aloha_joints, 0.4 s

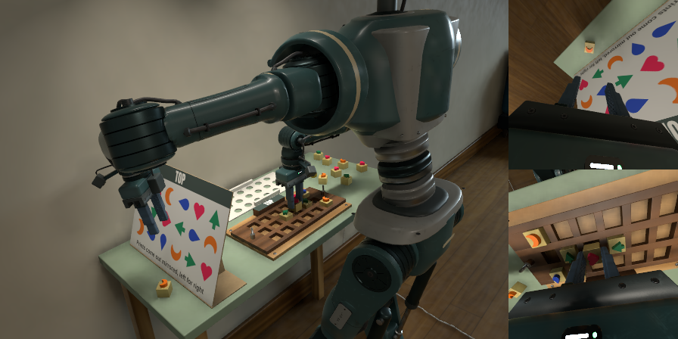R joints 43 20 -82 105 -135 91 82, 317 -22 55, 1 0 -100, 2 100 0, 28. L joints 83 84 -99 106 94 -80 -123, 348 417 190, -13 -11 -99, 59 -81 1, 46. Torso joints 459. Base. Camera -374 764 628, 68 -62 -40, -70 -71 -9
[1.445, 1.466, -1.721, 1.855, 1.636, -1.390, -2.149, 0.42, 0.756, 0.351, -1.435, 1.835, -2.352, 1.597, 1.440, 0.26, 0.459, 0.000, 0.000, 0.000]

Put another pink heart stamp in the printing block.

[1.349, 1.417, -1.915, 1.787, 1.449, -1.044, -2.038, 0.42, 0.756, 0.352, -1.435, 1.835, -2.352, 1.597, 1.439, 0.24, 0.459, 0.000, 0.000, 0.000]
